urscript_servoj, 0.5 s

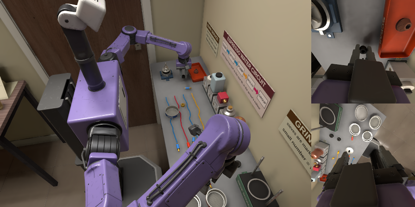R joints 159 75 49 109 -10 -143 138, 399 -381 322, 0 0 -100, -77 -64 0, 94. L joints 96 75 72 100 -63 -93 134, 484 407 43, 1 0 -100, 99 -15 1, 22. Torso joints 725. Base. Camera 259 -596 888, 1 68 -73, 99 -11 -9
servoj([2.7780, 1.3128, 0.8588, 1.8979, -0.1758, -2.5039, 2.4149]) # right
rq_move(0) # right
servoj([1.6750, 1.3043, 1.2614, 1.7482, -1.1038, -1.6204, 2.3429]) # left
rq_move(196) # left
set_torso([0.725])
set_base([0.000, 0.000, 0.0000])

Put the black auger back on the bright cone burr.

servoj([2.7769, 1.3156, 0.8592, 1.9010, -0.1790, -2.5023, 2.4146]) # right
servoj([1.8952, 1.5767, 1.3348, 1.9082, -0.8646, -2.0362, 2.4900]) # left
rq_move(212) # left
set_base([0.000, 0.000, 0.0001])
